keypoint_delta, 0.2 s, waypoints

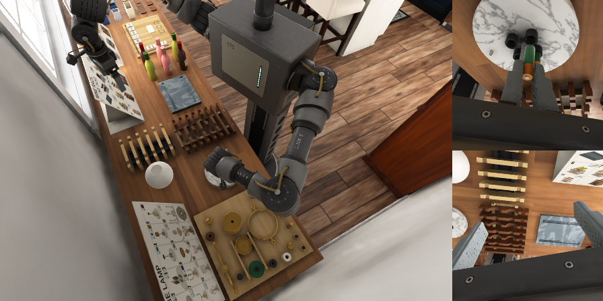R -426 660 675, 0 100 0, -72 0 69, 110. L -20 971 457, 1 93 37, -100 -1 5, 13. Base. Camera 1079, 0 87 49, 100 0 0

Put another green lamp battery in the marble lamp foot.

R500500500 L500503500513500499487500500
